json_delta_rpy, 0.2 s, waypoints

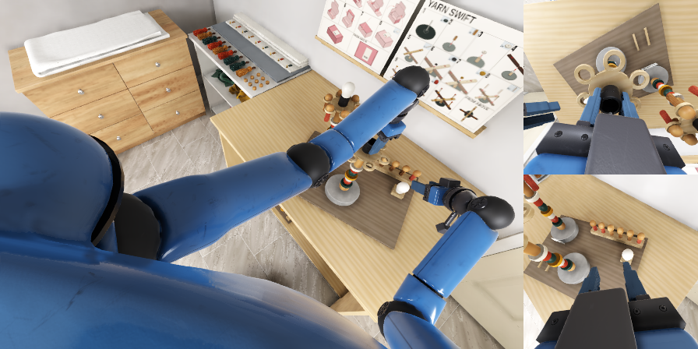R 634 -293 243, 65 26 -71, 37 -93 0, 44. L 652 -87 322, 0 0 -100, 71 70 0, 35. Base. Camera 93 29 874, 48 23 -85, 43 -90 0

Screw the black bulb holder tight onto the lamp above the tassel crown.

{"left": {"position": {"x": 0.3, "y": -0.1, "z": -1.4}, "rotation": {"roll": 0.0, "pitch": 0.0, "yaw": -23.0}, "grip": 0.29}, "base": {"forward": 0.1, "left": 0.1, "turn_left": 0.0}}
